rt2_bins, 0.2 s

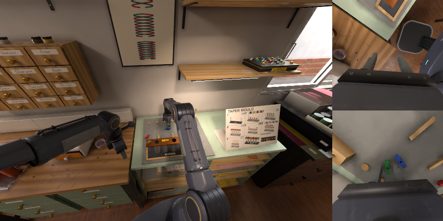R 625 -383 38, 0 0 -100, -52 85 0, 31. L 435 5 204, 0 0 -100, -99 -14 0, 60. Base. Camera 49 -42 738, 68 -37 -63, -48 -88 0

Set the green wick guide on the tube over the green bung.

0 128 128 128 128 128 128 227 128 128 128 128 128 128 116 128 128 128
